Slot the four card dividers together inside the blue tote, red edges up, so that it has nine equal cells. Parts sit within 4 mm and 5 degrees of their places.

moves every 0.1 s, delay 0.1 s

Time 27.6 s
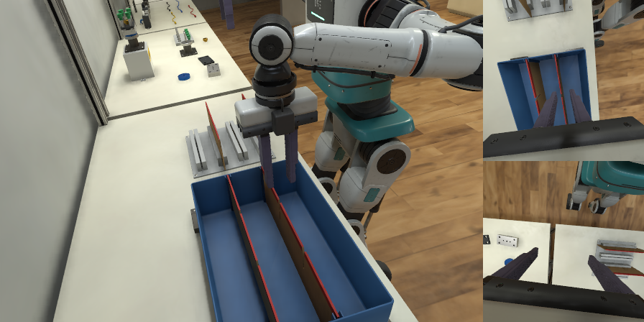C536 R482571542500600500518500402128e522509606 L508604373500600500597500524032e582551367

L495502552e484491503
L495503552e481490504
L494503552e479488505
L494503552e476487507
L494502552
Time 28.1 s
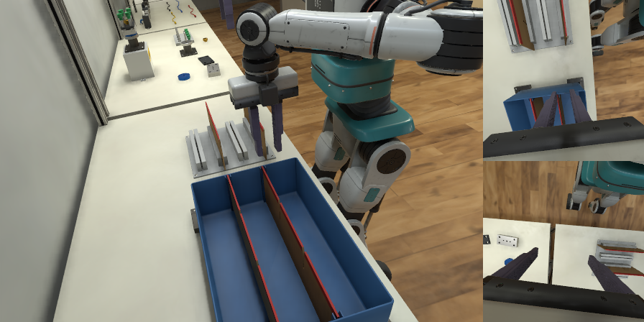C536 R482571542500600500518500402128e522508606 L504606402500600499597500524032e573545369

L494502552
L494503552
L494503552e466485518
L494502552e465483522
L495502552e465485525
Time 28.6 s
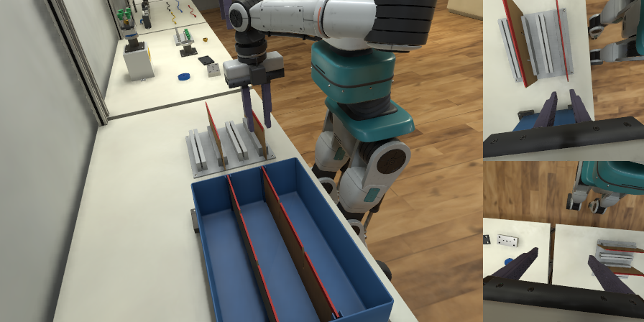C536 R482571542500600500518500402128e522509606 L500607430500600499597500524032e555537376

L495503552
L494502551
L494502548
L495501541
L497501527
